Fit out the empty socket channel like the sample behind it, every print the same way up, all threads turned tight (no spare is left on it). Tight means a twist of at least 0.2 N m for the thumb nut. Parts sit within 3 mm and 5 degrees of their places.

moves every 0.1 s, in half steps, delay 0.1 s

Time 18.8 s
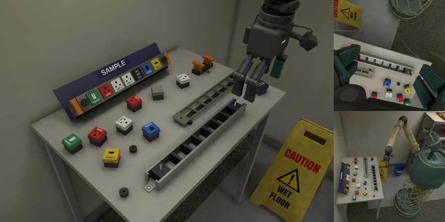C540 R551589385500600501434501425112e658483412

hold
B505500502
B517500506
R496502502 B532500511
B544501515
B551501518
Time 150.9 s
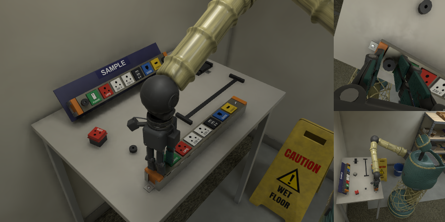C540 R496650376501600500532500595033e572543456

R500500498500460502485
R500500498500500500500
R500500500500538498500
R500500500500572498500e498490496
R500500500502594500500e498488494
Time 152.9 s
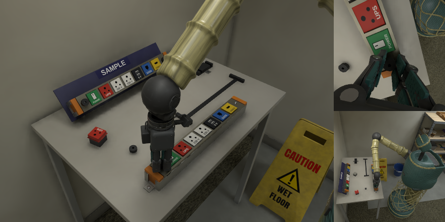C540 R497650376500600500499500400022e568522443

R500500498500548498500e495490490
R500500498500538498500
R500500498500536498500
R500500498500534500500e497490490
R500500498500534500500
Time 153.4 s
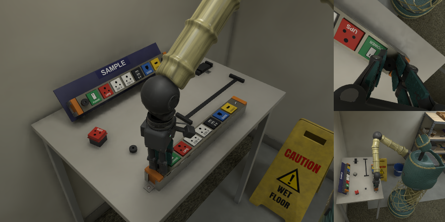C540 R497650376500600500456501410022e567519440

R500500498500548498500e495486486
R500500496500578498500e492476475
R500500496500598500500e490464465
R500500496502606498500e487458457
R500500496502604498500
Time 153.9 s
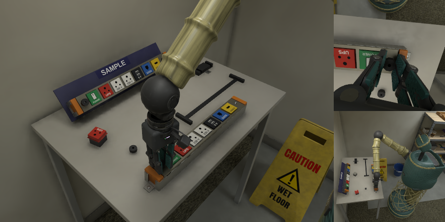C540 R497650376500600500410500456022e565511433

R500500496502578498500e487468461
R500500496500552498500
R500500496500540500500
R500500496500538500500e493486480
R500500496500536498500
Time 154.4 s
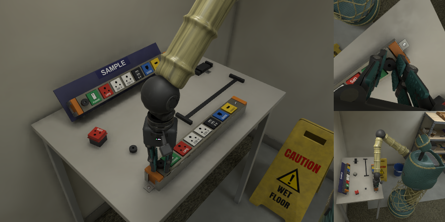C540 R497650376500600500401500516022e563504425

R500500496500536498500
R500500496500538498500
R500500496500540498500
R500500496500530498500e490482467
hold
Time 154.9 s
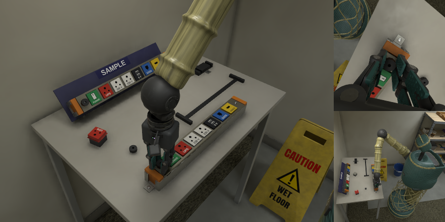C540 R496650376500600500413500549022e561499417

hold
R500500500500500500500
hold
hold
hold
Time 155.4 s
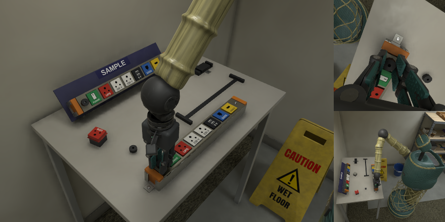C540 R496650376500600500415500552022e561498417

hold
R500500498500480500511
R500500496500458500500e506520530
R500500498498426500500
R500500500498398500500e516548563
R500500500500386500500e516552563
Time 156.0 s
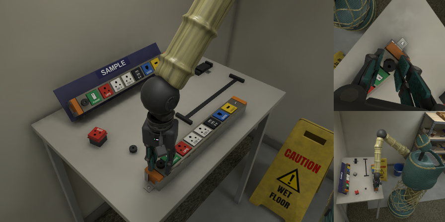C540 R497650376501600500400501502033e563505426

R500500500500386500500
R498500500498388500500e513546551
R498500500498392502500e513546549
R500500500498392502500e511544541
R502500500500392500500e510540535
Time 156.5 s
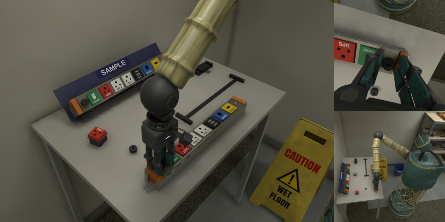C540 R496650376500600500448500415033e567518439

R500500500500392500500
R500500498498392500500e508536529
R500500500498394500500
R500500500498396502500e508532525
R500500498500396502500e507532522
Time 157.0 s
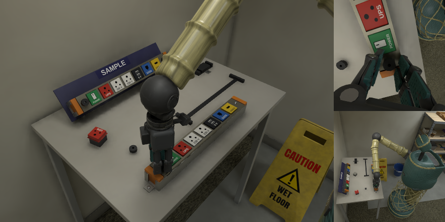C540 R496650376501600500543500410033e569527447

R500500498500396500500
R500500500500398500500e505528516
R500500500498398500500
R500500500498396500500e505526516
R500500500498398502500
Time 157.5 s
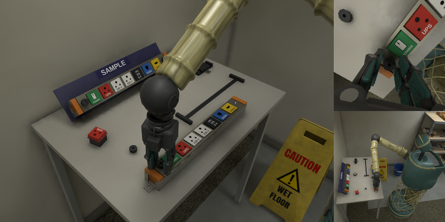C540 R496650376501600500599499485033e570534451

R500502500500398502500e505524514
R500500498500396502500
R500500500498396500500e505524512
R500498500498398500500e505524512
R500500500500398500500e503522510
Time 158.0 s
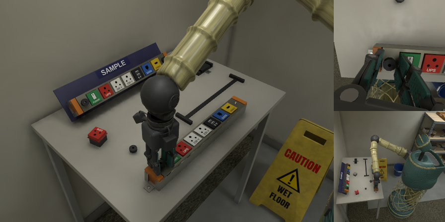C540 R496650376501600500569500572033e572540455

R500500500500396500500
R500500498498396500500e503518508
R498498498498398502500e505520510
R500500500500406502500
R500500500500428500500e502512506
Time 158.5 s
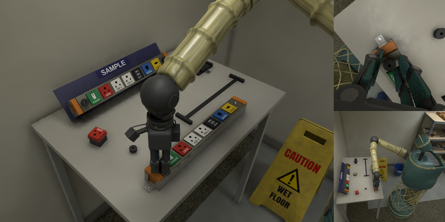C540 R496650376500600500482500598033e572544457

R500500500500458500485
R500500500500498500500
R500500500500536500500
R500500500500572500500e500488496
R500500500502594500500e498488496
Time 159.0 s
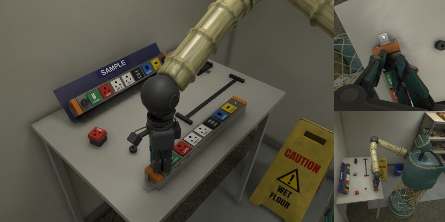C540 R496650376500600500501500600022e573544457

R500500500502602498494
R500500500500604498500e497482492
R500500500502604500500e498488494
R500500498502602500500
R500500498502602498500e495480490
